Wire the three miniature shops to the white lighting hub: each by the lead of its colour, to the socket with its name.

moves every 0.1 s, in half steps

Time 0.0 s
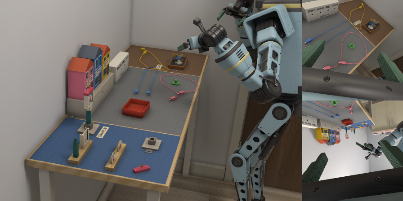C526 R611642793448541425585512448110e659693829 L553644691469549581590488542110e627668637

hold
B500501500
B500504501
B501508502
B502512503
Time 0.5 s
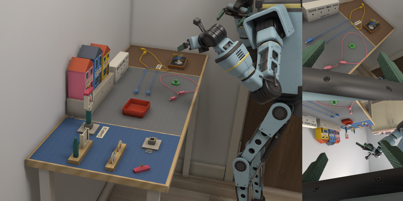C526 R611642792448541425585512448110e657693828 L552644690468549581590488542110e626668635

B502515504
B502519505
B502523506
B503526507
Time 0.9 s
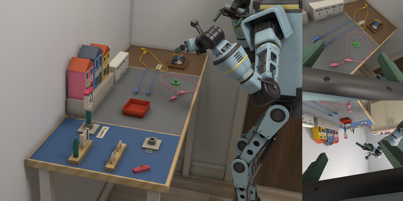C526 R605642785450541424586512450110e652693821 L548644682467549581589488544110e623668628

B503529508
B503531508
B503533508
B504535509
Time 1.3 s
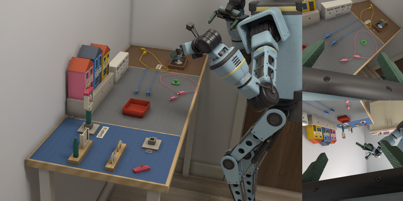C526 R597642772451541423587512452110e642693810 L542644668465549580588488546110e618668616

B504536510
B504537510
B504538510
B504539510
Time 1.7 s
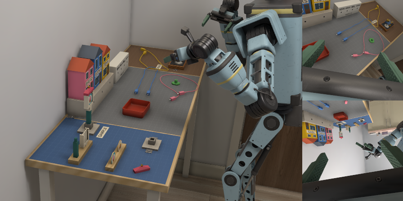C526 R586642757454541422588512454110e631693796 L535644651463549579587488548110e613668601

B504539510
B504538510
B504537509
B504536509
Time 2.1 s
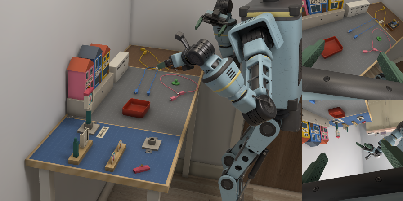C526 R576642740456541420590512457110e620693781 L528644633460549578585488551110e607668586

B504534509
B503532509
B503529508
B503526507
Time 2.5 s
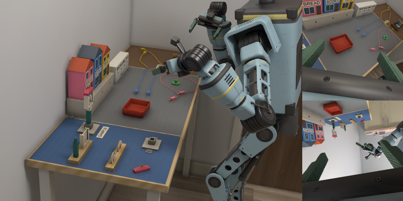C526 R568642726458541419591512459110e611693768 L523644617458549577584488553110e604668573

B503524506
B502521505
B502517504
B501513504
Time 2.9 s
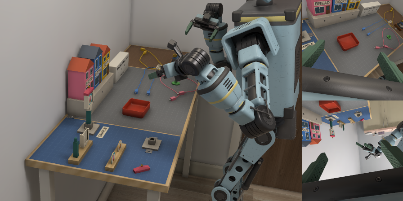C526 R563642717460541418591512461110e605693760 L520644608457549576583488554110e601668564

B501510503
B501506501
hold
hold
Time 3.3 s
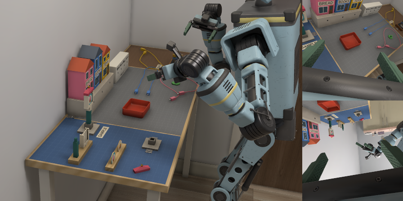C526 R562642714460541418591512461110e603693757 L519644605457549576583488555110e600668562

hold
hold
hold
hold
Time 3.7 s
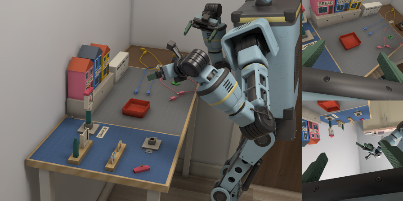C526 R562642715460541418591512461110e603693757 L519644605457549576583488555110e600668562

hold
hold
E490501
E465505
E431509
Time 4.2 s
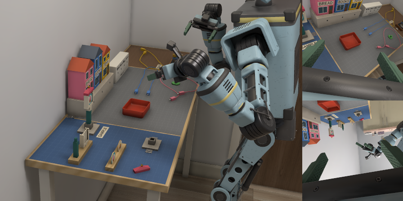C526 R562642714460541418591512461110e603693757 L519644605457549576583488555110e600668562

E401513
E385515
E387514
E408512
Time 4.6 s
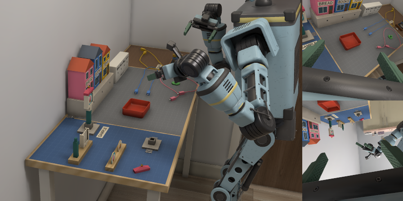C526 R562642715460541418591512461110e603693757 L519644605457549576583488555110e600668562

E442507
hold
hold
hold
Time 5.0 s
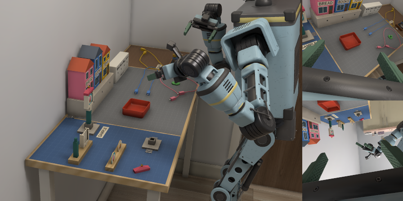C526 R562642714460541418591512461110e603693757 L519644605457549576583488555110e600668562

hold
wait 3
R500500500501498502500
R501500497506496506500
R500500493510492512500
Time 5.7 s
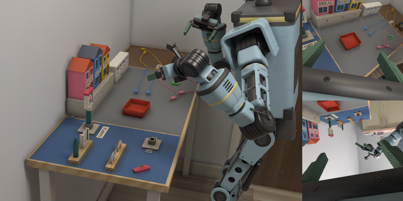C526 R562642714460542418592513462110e603693758 L519644605457549576583488555110e600668562

R501502490515488516500e492492521
R500504488521484522500e490486533
R499506487527480528500e486482537
R500510486532474532500e484478541
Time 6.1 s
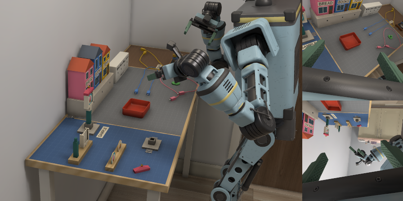C526 R562642712462548421591534478110e601690764 L519644605457549576583488555110e600668562

R499514484534470535500e482474547
R499518487538468537500e483470551
R498524489541464538500e483464556
R497528495544460539500e486458559
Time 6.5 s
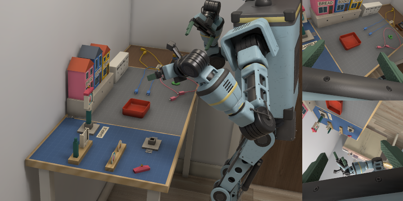C526 R562646709466560428579560513110e597684775 L519644605457549576583488555110e600668562

R496534500546458539500e488454562
R494538506546456539500e490450563
R491544513547454536500e493448564
R489546524548454531500e497444562
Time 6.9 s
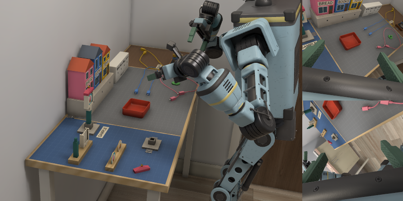C526 R560655710469574441548566557110e595673788 L519644605457549576583488555110e600668562

R487546532547454529500e500442559
R487546539545454526500e504440559
R487548546545456521500e509442556
R487544554542456518500e512442552
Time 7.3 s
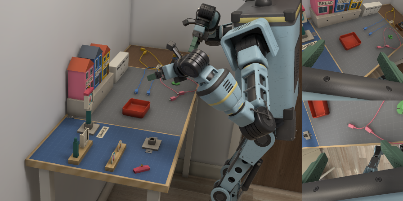C526 R558664716471585456516550585110e596661801 L519644605457549576583488555110e600668562

R487540558540458515500e515442550
R487538561535464511500e519448545
R489530561531466508500e520450539
R491528560528470506500e521456536
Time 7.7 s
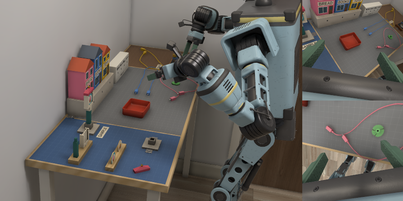C526 R555673730473593475482521596110e600649811 L519644605457549576583488555110e600668562

R492524558524472504500e519460530
R495518551521476503500e518466524
R496514545518482503500e517470520
R497512535514486500500e514478515
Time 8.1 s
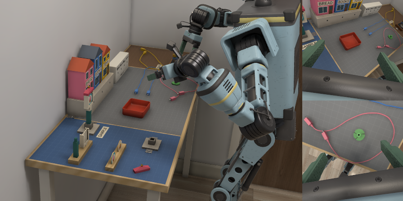C526 R554678742474595485464505593110e604642817 L519644605457549576583488555110e600668562

R497508528510490501500e511482510
R497506518507492500500
R499502510
R501500502
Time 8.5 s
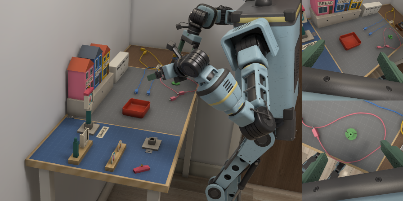C526 R553679746475596489458500591110e605639818 L519644605457549576583488555110e600668562

hold
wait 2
B501501501
B503505504
B507512508
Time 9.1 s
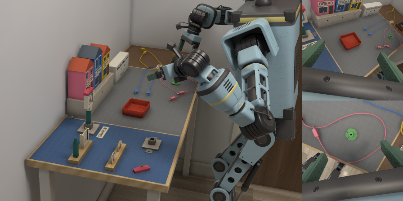C526 R553679746475596489458500591110e604639817 L519644605457549576583488555110e600668561

B511519512
B514525516
B516529520
B518532522
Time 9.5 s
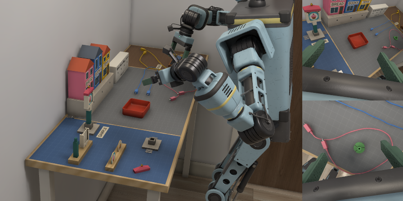C526 R541679734475596487454500589110e589639809 L514644592453549573580488559110e597668553

B519534523
B519535523
B519534523
B518532522
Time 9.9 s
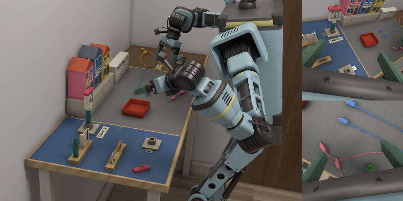C526 R524679717477596486448500585110e568639795 L507644572448549570576488564110e593668540

B516528519
B513523516
B510517512
B506511508
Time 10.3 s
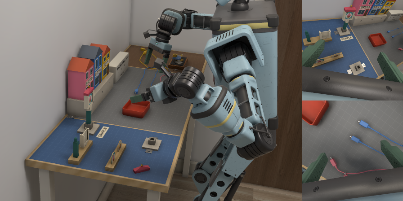C526 R514679704477596485443500582110e553639784 L504644559445549567572488568110e592668531

B502505503
hold
hold
hold
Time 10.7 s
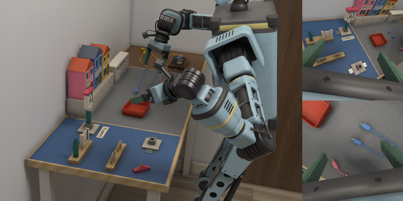C526 R513679702477596484443500582110e552639783 L504644558444549567572488568110e591668529

hold
hold
hold
hold
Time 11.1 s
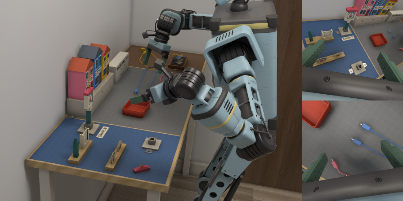C526 R513679702477596484443500582110e552639783 L504644557444549567572488569110e591668529

R489502505498494501460
R476504510499488503460
R471506514498480505460
R470508512496472506460
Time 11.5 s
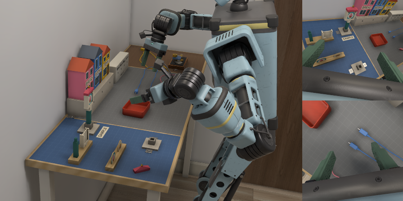C526 R508680704477595480434500575067e553640784 L504644557444549567572488569110e591668529

R470514512495468504460
R470518512495466504468
R472520511496464506500
R472522511494464507500
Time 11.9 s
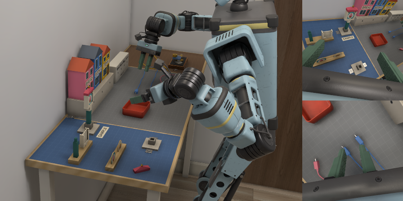C526 R502684706481594471416500555028e556642786 L504644557444549567572488569110e591668529

R476526510493464505500
R480528508493464505500
R483530507493464505500
R485534506494466502500
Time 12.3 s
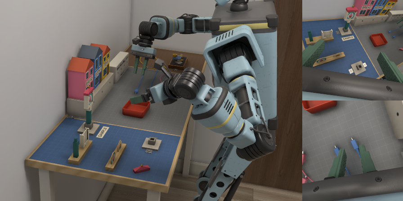C526 R498690708487591461405500531028e557646786 L504644557444549567572488569110e591668529

R488534503494468502500
R492532501494472502500
R496532502496484502500
R499530503500494500500
